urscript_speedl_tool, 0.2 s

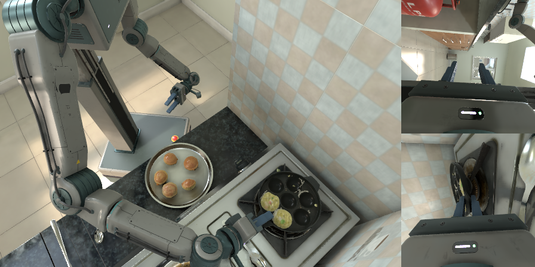R 147 740 140, 78 42 47, -35 91 -24, 14. L -204 1049 732, -53 -3 -85, 1 -100 3, 52. Camera 1728, -4 87 48, 100 4 0

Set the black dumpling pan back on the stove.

speedl(in_tool([-0.001, -0.001, 0.001, 0.00, 0.00, 0.00]), a=5) # right
rq_move(179) # right
speedl(in_tool([0.000, 0.000, 0.000, 0.00, 0.00, 0.00]), a=5) # left
rq_move(135) # left
